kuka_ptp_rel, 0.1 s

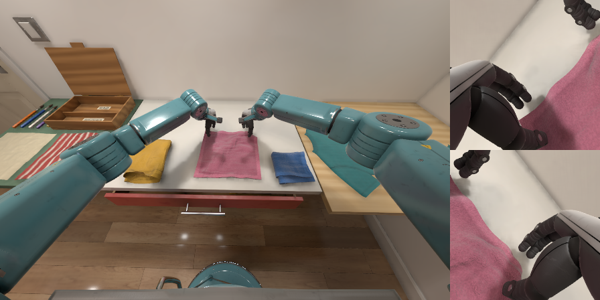R joints 89 18 -93 62 58 -51 44, 682 -102 158, -2 -1 -100, 98 21 -2, 48, tips 15 16 125, 21 78 126, 4 78 125. L joints 78 11 -69 58 42 -60 37, 686 65 158, -1 1 -100, -98 20 1, 48, tips 15 -15 125, 21 -78 125, 4 -78 126. Torso joints 243. Base. Head 0 50. Camera 172 0 624, 64 0 -77, 0 -100 0

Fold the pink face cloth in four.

R: PTP_REL {A1 -0.14, A2 -0.22, A3 0.00, A4 -0.40, A5 -0.02, A6 0.17, A7 -0.11}
R: GRIP(47.8)
L: PTP_REL {A1 -0.15, A2 -0.03, A3 0.13, A4 -0.35, A5 0.29, A6 0.26, A7 -0.28}
L: GRIP(48.1)
